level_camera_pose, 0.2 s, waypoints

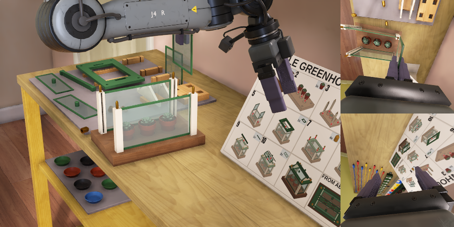R 228 427 1011, 35 92 -15, 39 0 92, 94. L 32 417 1373, 1 100 3, 89 -2 45, 7. Base. Camera 688, 0 42 91, 100 0 0
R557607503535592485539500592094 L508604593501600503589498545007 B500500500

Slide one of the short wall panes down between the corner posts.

L508607590500600500589500545000
